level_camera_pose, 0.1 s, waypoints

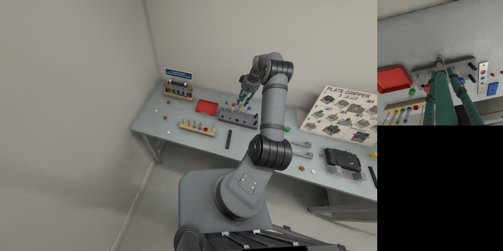R 365 729 652, 0 100 1, 98 0 22, 38. Camera 825, 0 84 54, 100 0 0
R591682413500600501598500522038

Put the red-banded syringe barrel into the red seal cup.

R592686412499600500598501521038
